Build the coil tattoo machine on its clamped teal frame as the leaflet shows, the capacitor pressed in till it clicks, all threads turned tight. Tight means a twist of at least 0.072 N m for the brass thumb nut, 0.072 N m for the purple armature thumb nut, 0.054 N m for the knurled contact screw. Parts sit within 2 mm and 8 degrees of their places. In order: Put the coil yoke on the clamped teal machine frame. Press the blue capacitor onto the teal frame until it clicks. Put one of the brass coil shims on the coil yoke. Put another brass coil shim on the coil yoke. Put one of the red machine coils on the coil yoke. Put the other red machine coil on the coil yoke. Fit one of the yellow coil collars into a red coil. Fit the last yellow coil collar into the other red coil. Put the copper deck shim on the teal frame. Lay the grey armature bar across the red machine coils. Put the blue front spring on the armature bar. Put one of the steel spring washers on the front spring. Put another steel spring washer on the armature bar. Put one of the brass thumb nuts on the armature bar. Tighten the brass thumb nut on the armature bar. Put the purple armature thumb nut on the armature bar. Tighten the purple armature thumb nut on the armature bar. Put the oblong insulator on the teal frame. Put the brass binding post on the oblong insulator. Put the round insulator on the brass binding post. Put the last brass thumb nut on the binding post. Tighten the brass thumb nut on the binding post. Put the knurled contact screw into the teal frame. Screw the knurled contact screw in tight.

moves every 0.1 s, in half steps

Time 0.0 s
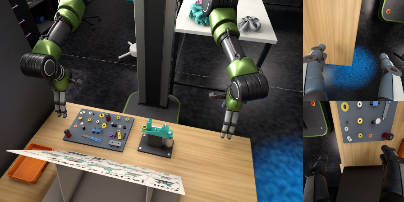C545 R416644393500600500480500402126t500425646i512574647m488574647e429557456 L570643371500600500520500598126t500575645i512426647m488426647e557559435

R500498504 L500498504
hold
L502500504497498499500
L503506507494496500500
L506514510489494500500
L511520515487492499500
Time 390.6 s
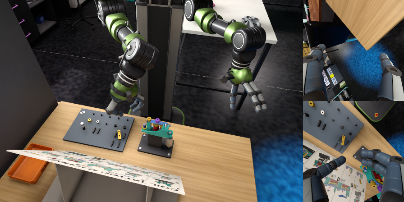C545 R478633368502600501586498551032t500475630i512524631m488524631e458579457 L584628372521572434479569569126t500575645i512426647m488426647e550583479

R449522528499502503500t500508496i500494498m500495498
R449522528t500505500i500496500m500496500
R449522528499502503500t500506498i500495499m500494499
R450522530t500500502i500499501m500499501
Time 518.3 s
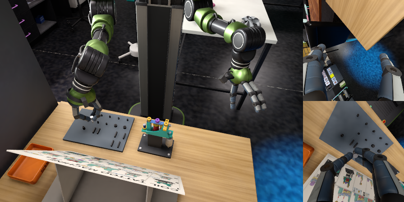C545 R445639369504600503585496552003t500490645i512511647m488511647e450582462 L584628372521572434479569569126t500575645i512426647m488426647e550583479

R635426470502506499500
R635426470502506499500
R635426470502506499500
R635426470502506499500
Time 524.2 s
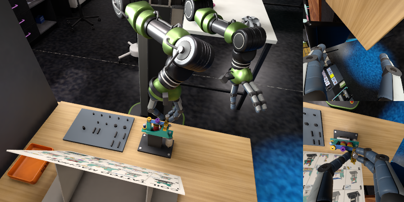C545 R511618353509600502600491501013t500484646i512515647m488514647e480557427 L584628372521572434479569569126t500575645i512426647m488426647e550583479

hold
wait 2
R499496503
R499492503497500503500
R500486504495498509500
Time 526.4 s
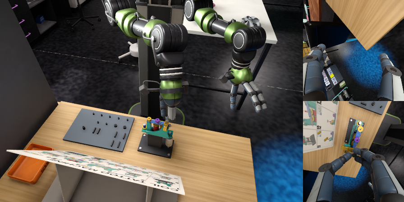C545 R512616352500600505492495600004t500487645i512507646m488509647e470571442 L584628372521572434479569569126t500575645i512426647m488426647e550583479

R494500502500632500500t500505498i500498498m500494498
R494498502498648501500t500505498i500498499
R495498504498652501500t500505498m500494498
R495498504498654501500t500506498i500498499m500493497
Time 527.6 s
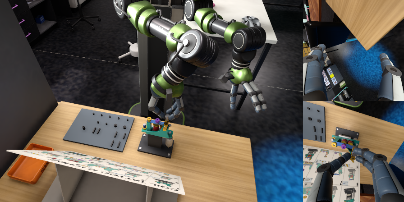C545 R511615353505600500599495516008t500485644i512509645m488512647e481558429 L584628372521572434479569569126t500575645i512426647m488426647e550583479

R500498500500368500500
R500498500500352500500i500504501m500504500
R500498500498348501500t500499501m500503500
R500498500498348501500t500502501i500498501m500496500
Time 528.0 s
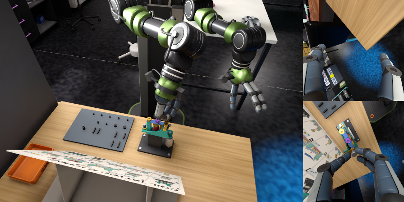C545 R512615353503600505554494584012t500485645i512513646m488515647e476566437 L584628372521572434479569569126t500575645i512426647m488426647e550583479

R500500500497348499500t500503501
R500502500497356499500t500504500i500496500
R499502498497396497500t500500501i500495500m500495500
Rt500499500i500495500m500498500
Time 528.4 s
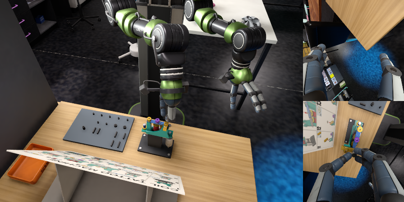C545 R512616352499600505482494598005t500487646i512508646m488510647e470571442 L584628372521572434479569569126t500575645i512426647m488426647e550583479

Rm500501500
R499500503499504498500t500504499i500500499m500497499
R497500503500550500500t500507497i500498498m500495498
R497500503500596500500t500510496i500496497m500492497
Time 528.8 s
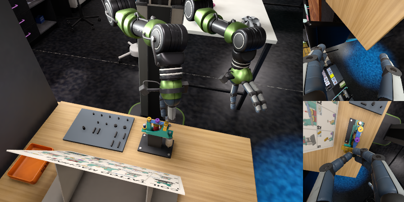C545 R512616352500600505492495600002t500489645i512506645m488509647e470571442 L584628372521572434479569569126t500575645i512426647m488426647e550583479

R495500504500632500500t500506498i500498499m500495498
R495500504498646501500m500495498
R495500504498652501500t500506498m500494498
R495500504498654501500t500507497i500498499
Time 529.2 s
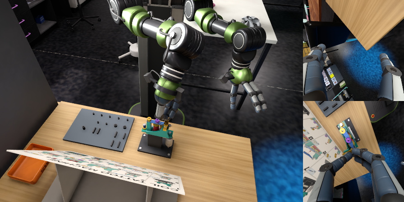C545 R512616353505600504568494573000t500490645i512505645m488508646e475567438 L584628372521572434479569569126t500575645i512426647m488426647e550583479

R496500506501654502500t500508497
R496498506501646502500t500507497
R498498505501604502500t500504498i500501500m500497498
R497498503501556502500t500498500i500506502m500503500
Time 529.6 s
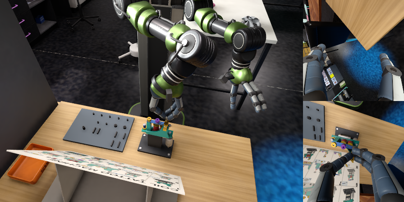C545 R511616353506600499600495506000t500490645i512505645m488508646e481559429 L584628372521572434479569569126t500575645i512426647m488426647e550583479

R499496503t500494501i500510502m500506500
R498494501502496499500t500494501i500510502m500507500
R500494500502450499500t500495501i500511502
R500496500500404500500t500498500i500505501
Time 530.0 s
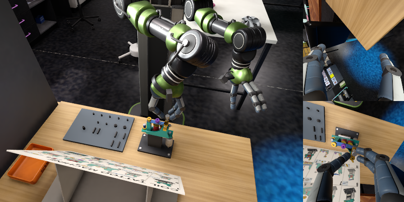C545 R512615353506600501598494516014t500484646i512515647m488515646e481558428 L584628372521572434479569569126t500575645i512426647m488426647e550583479

R500498500500368500500i500501500m500501500
R499498503498354501500
R498498501498348501500
R498498501498348501500t500504500i500496500m500497500
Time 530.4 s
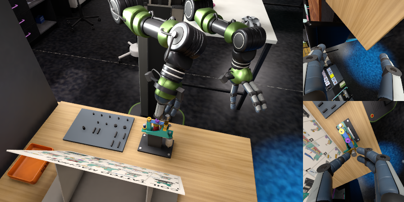C545 R512616353503600505554494584015t500484645i512516647m488516646e476566437 L584628372521572434479569569126t500575645i512426647m488426647e550583479

R500500500498346501500i500495500m500496500
R502502499497356499500t500504500i500495500
R502502499496398500500t500505500i500495500m500496500
R500500500497446497500t500499500i500495500m500496500
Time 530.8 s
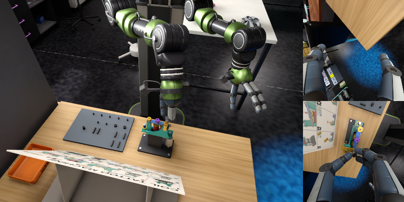C545 R512616352498600505483495598005t500489645i512510647m488512646e470571442 L584628372521572434479569569126t500575645i512426647m488426647e550583479

R499500503t500499500i500495500m500496500
Rt500501500i500497500m500501500
Rt500505499i500498499m500498499
R498500501500500500500t500507498i500498498m500497499
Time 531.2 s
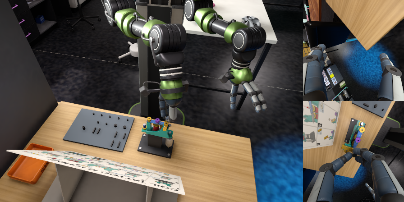C545 R512616352499600505478495598004t500488646i512507647m488511646e469572443 L584628372521572434479569569126t500575645i512426647m488426647e550583479

Rt500507497i500497498m500496498
Rm500495498
hold
Rm500494498
R498498505500528500500
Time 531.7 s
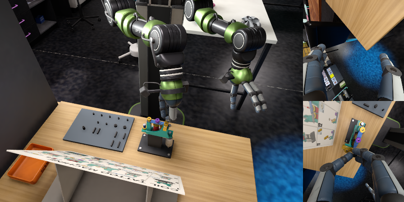C545 R512616352499600505478495597001t500490645i512506646m488510646e469572442 L584628372521572434479569569126t500575645i512426647m488426647e550583479

R496498506500574500500
R495498504500616500500
R495500504500640500500t500507497i500498499m500496498
R495500504498650501500t500508497
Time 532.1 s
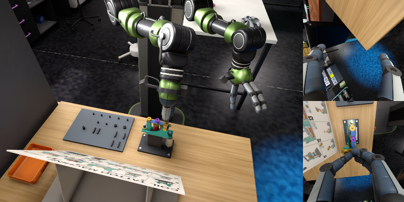C545 R512616352502600506531494595000t500490645i512505645m488509646e473569440 L584628372521572434479569569126t500575645i512426647m488426647e550583479

R496498506498654501500t500509497i500497499m500495498
R496498506498656501500
R498498505499654503500t500508497
R498498505501628502500t500504498i500499499m500497499
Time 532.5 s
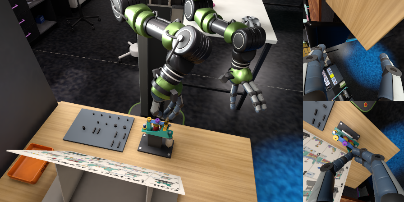C545 R511616353506600501593494536000t500491645i512504645m488509646e479562432 L584628372521572434479569569126t500575645i512426647m488426647e550583479

R498498505501580502500t500499500i500500499m500499500
R499496503t500498500i500502500m500502500
R498494501501510502500t500497500i500503500m500503500
R498494501500476500500t500496500i500505501m500504500
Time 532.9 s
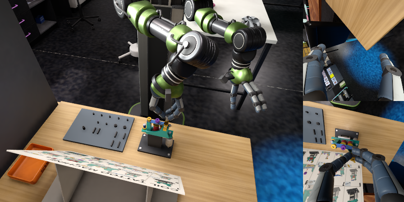C545 R512616353505600500600495502003t500488645i512505644m488511646e481557428 L584628372521572434479569569126t500575645i512426647m488426647e550583479

R498496501500426500500
R500498500500384500500t500498500i500504501m500501500
R500498500501358502500
R500498500498350501500
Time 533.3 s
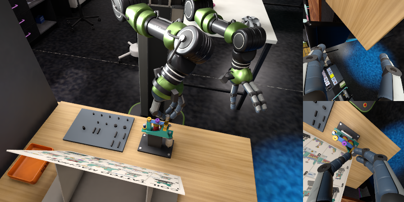C545 R512616353505600503585494553009t500485645i512510645m488513646e479563434 L584628372521572434479569569126t500575645i512426647m488426647e550583479

R498498501498348501500t500499500i500504500m500501500
R498500501498348501500t500504500i500498501m500497501
R500500500497348499500
R500502500497374499500i500497501m500496501
